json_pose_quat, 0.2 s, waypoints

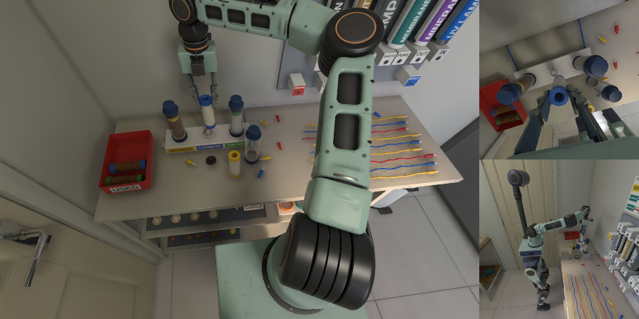R 555 163 241, -1 0 -100, -6 -100 1, 38. Base. Head -8 57. Camera -10 126 743, 54 -7 -84, -13 -99 0
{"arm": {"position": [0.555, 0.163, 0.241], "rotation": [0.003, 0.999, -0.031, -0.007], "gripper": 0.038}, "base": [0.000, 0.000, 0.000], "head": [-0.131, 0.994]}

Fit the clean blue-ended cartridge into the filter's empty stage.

{"arm": {"position": [0.578, 0.176, 0.203], "rotation": [-0.001, 1.000, -0.005, -0.002], "gripper": 0.001}}
